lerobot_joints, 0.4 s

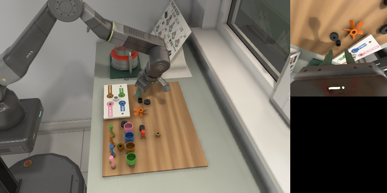R joints -5 57 59 19 81 45, 630 62 72, -28 29 -91, -71 -70 0, 38. Torso joints 458. Base. Camera 542 -761 773, 10 74 -66, 99 -12 0
{"j1.pos": -5.3, "j2.pos": 56.8, "j3.pos": 58.6, "j4.pos": 18.6, "j5.pos": 80.6, "j6.pos": 45.1, "grip.pos": 35, "t1.pos": 457.6, "forward.pos": 0.0, "left.pos": 0.0, "turn_left.pos": 0.0}

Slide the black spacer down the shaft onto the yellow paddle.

{"j1.pos": -5.4, "j2.pos": 57.0, "j3.pos": 58.7, "j4.pos": 18.6, "j5.pos": 80.2, "j6.pos": 45.1, "grip.pos": 35, "t1.pos": 457.5, "forward.pos": -0.1, "left.pos": 0.0, "turn_left.pos": 0.0}
